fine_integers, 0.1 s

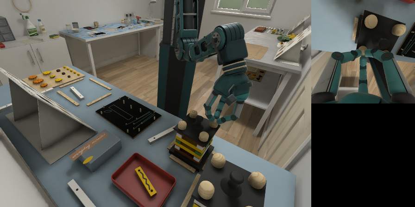R 466 188 165, 4 -12 -99, -67 -74 6, 9, tips 0 -13 151, 11 7 151, -11 6 152. Base. Camera 900 75 501, -80 -16 -58, -23 97 3
46591,18839,16521,28414,-10860,1143,914,0,-1279,15105,1148,663,15149,-1088,628,15155,0,0,0

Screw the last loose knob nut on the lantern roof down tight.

46733,18819,16613,30044,-3993,774,1791,0,-1556,15189,1438,815,15279,-1788,1028,15355,16,-4,4
